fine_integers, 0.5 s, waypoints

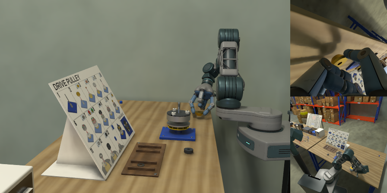R 287 -260 41, 38 58 -72, 40 60 69, 0, tips 0 22 127, 29 0 161, 0 -18 95, -29 0 160. Base. Camera 776 1394 473, -12 -97 -21, -99 12 1
28674,-26023,4066,7810,26195,10596,0,0,2248,12712,2902,0,16107,0,-1770,9496,-2854,0,16007,0,0,0

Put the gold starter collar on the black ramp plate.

28676,-26027,4462,7806,26160,10645,0,0,2832,12075,2111,0,15870,0,-2228,9429,-2147,0,15748,0,0,-6
